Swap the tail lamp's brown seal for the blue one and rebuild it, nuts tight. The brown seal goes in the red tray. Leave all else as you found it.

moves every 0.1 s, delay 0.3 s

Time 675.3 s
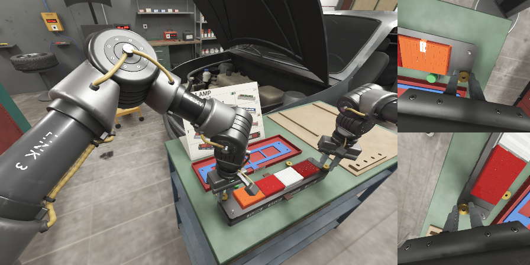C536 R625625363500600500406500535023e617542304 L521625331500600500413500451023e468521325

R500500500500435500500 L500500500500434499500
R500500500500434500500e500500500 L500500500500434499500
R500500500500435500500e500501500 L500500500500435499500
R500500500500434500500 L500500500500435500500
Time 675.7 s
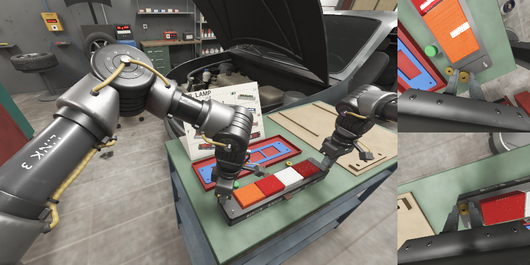C536 R625625363500600500411500454023e617538303 L521625331500600500478500402023e466527328

R500500500500434500500e500501500 L500500500500435500500e498507503
R500500500500435500500e500502500 L500500500500435500500e500502501
R500500500500435500500e501503500 L500500500500434500500e500497499
R500500500500435500500 L500500500500435500500e499499500
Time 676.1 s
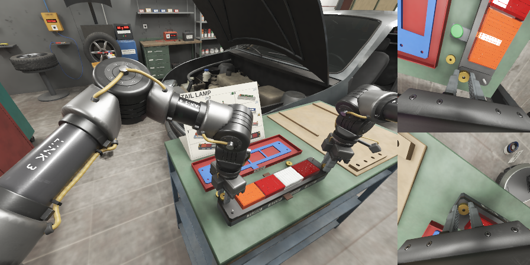C536 R625625363500600500487500401023e617538303 L521625331500600500567500426023e464533330

R499500500500435500500e500499500 L500500500500435500500e500501500
R499500500500435500500e500501500 L500500500500435500500e501500500
R500500500500435500500e500503501 L500500500500435500500
R500500500500434500500e500501500 L500500500500435500500e500499500
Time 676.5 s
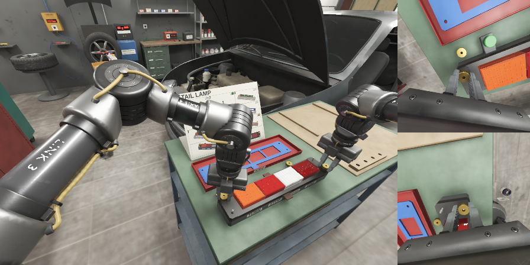C536 R625625363500600500557500418023e617538303 L521625331500600500600500491023e464533330

R500500500500434500500e500501500 L500500500500434500500e501500500
R500500500500435500500e500500500 L500500500500435500500e501497499
R500500500500436500500e499500500 L500500500500435500500e499501501
R500500500500435500500e500500500 L500500500500435500500e500500500
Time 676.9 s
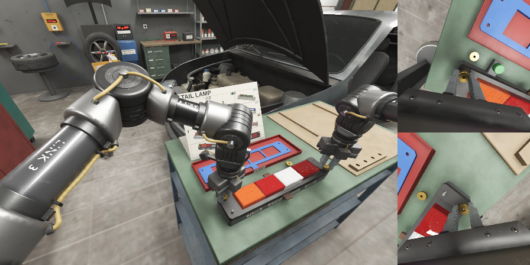C536 R625625363500600500599500488023e617538303 L521625331500600500573500568023e464534330

R500500500500435500500e500500500 L500500500500435500500e500501500
R500500500500435500500 L500500500500435500500
R500500500500438500500e498495500 L500500500500438500500e500500500
R500500500500458500500 L500500500500458500500
